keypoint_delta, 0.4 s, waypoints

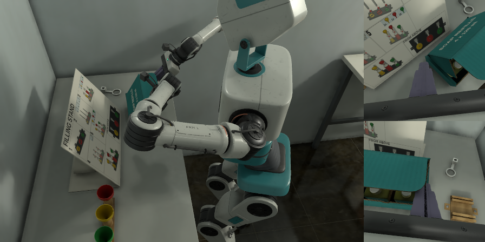R -151 914 1134, -72 68 -14, -18 1 98, 2. L -166 883 885, -49 84 23, 41 0 91, 0. Base. Camera 1041, 0 71 70, 100 0 0

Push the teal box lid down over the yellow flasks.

R499502500502502504504502496 L450491537534507523524507529 B500500500
